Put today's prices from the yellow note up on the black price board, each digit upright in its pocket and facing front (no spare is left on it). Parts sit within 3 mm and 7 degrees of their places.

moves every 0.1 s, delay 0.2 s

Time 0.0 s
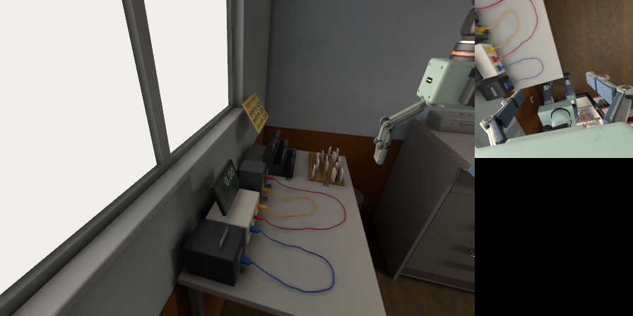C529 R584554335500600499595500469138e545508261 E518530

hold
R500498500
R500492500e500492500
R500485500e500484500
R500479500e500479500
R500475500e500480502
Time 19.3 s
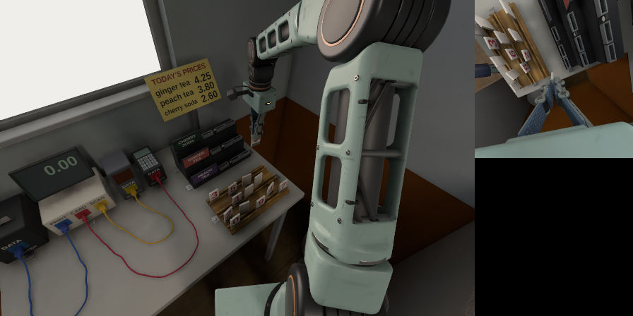C548 R511626397500600499450501586004e534521319 E495548

R467487541501493500500
R470488538501494500500
R473490533501495501500
R479496526
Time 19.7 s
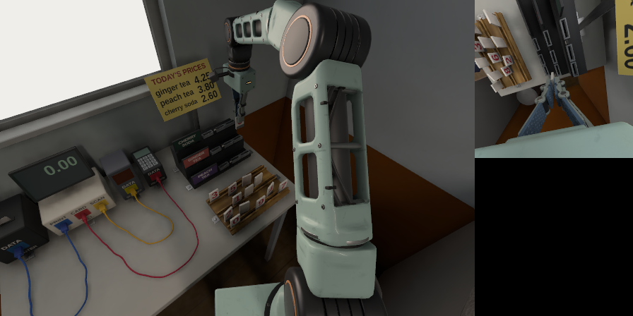C548 R497620414501600499440501580004e525535333 E495548

R487503517
R494508509501500500500
R498508504
hold
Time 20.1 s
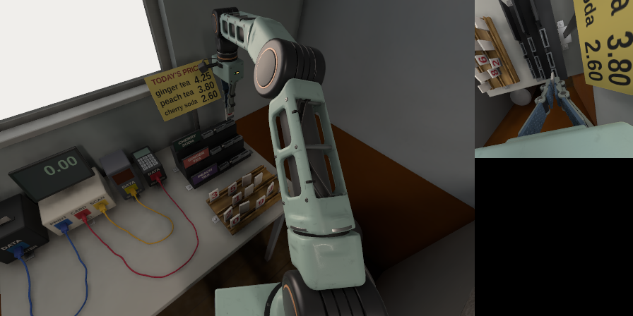C548 R490621422500600500439500579004e520545339 E495548

hold
hold
hold
R500503499
R500506499
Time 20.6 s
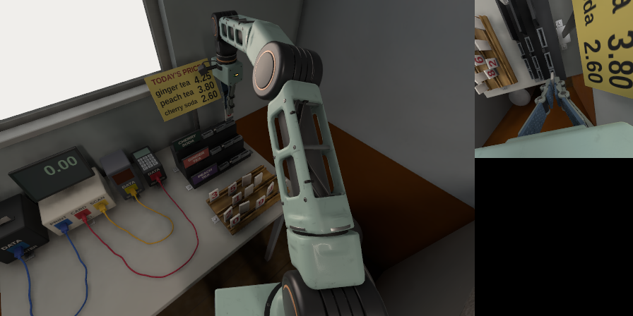C548 R490622422500600500439500579004e520546339 E495548

R501508500
R501509500
R500510500
R500509500
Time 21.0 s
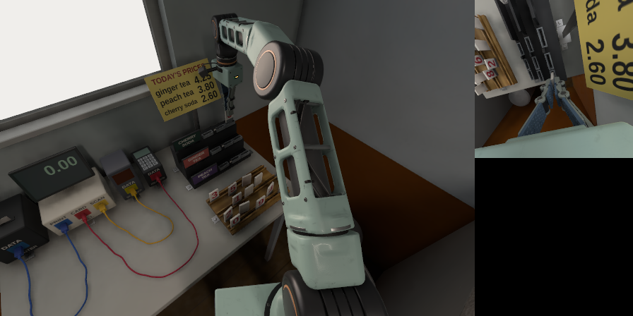C548 R490625422500600500439500579004e520546339 E495548

R500507500
R500505500
hold
R500501500
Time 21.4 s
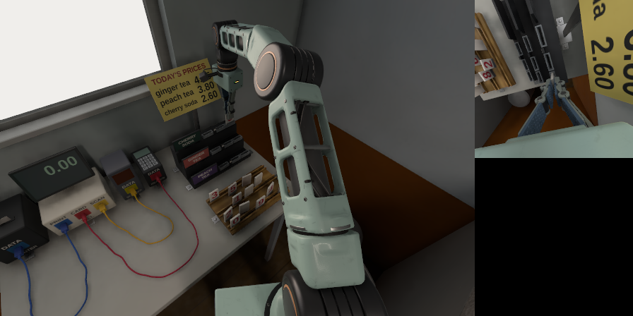C548 R490628422500600500439500579004e520546340 E495548

hold
hold
R500500500500500500510
hold
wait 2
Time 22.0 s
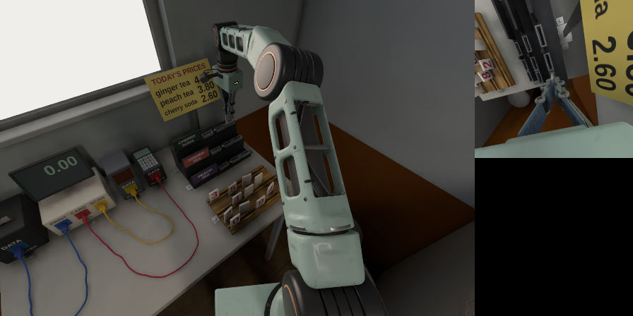C548 R490629422500600500439500579007e520546340 E495548

R500496500
R500489500
R500482496
R500477490
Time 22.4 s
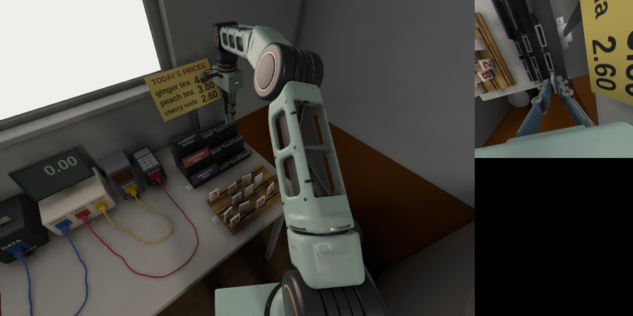C548 R490627422500600500439500579016e520546339 E495548

R500481479
R500495466500499500500
R501506455500498500500
R501511450499497500500
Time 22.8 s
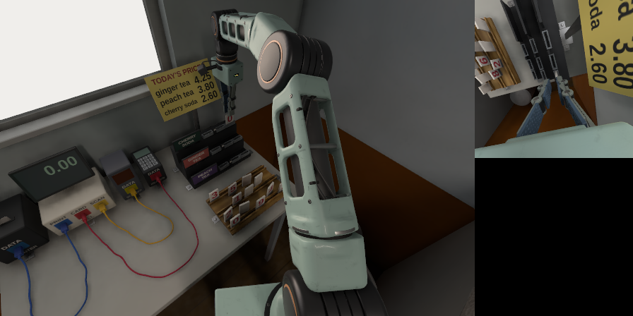C548 R490620415500600500439500579016e523534332 E495548

R501513448499497500500
R500514447499497500500
R500513446499497500500
R500513448499497500500
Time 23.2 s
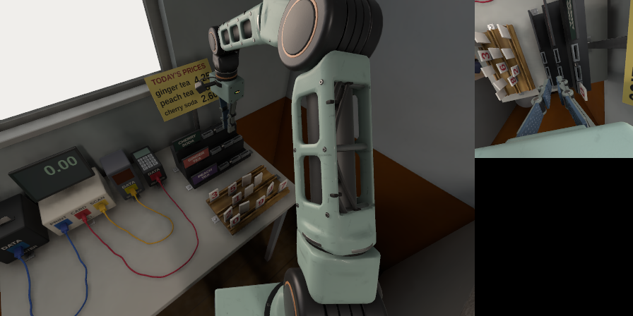C548 R490625393500600501435499576016e527519317 E495548

R500514447499497500500
R501514446499497500500
R501513448499497500500
R500513447498497500500
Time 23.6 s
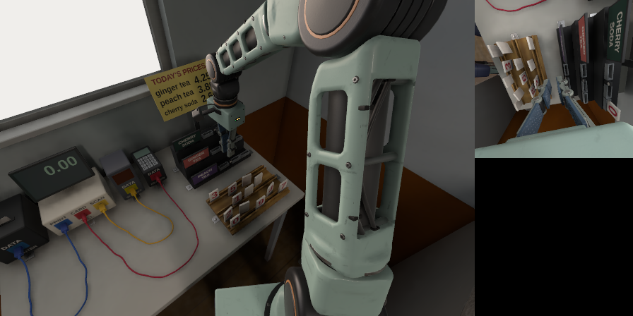C548 R490630370500600501432499573016e528510304 E495548

R499513447499497500500
R500513449499497500500
R500513455
R500514465499499500500
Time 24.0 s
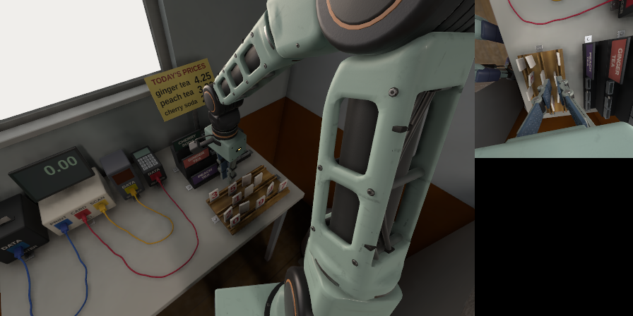C548 R491636347500600501428499570016e527505292 E495548

R500515476
R500514489
R500510497
hold
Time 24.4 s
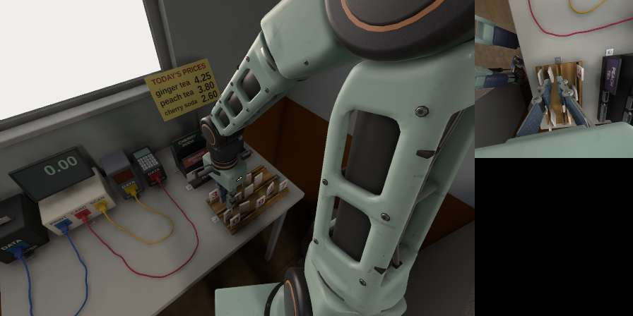C548 R491642333500600501427499569016e525504290 E495548

R500500500
hold
hold
R500505500500498500500
